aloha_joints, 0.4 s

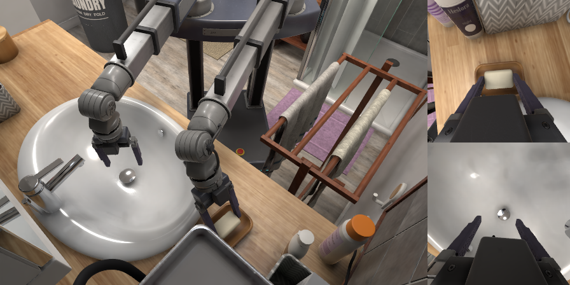R joints 21 100 115 0 -90 -21, 625 -389 33, 0 0 -100, 0 -100 0, 80. L joints -27 187 190 -24 -79 68, 828 -114 58, 35 28 -90, 63 -78 0, 65. Torso joints 633. Camera 1072 -168 747, -57 5 -82, 6 100 1
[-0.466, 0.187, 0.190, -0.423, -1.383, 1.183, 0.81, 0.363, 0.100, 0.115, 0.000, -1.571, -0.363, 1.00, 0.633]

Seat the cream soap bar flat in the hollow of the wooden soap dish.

[-0.468, 0.187, 0.190, -0.424, -1.383, 1.185, 0.69, 0.364, 0.100, 0.115, 0.000, -1.571, -0.364, 1.00, 0.627]
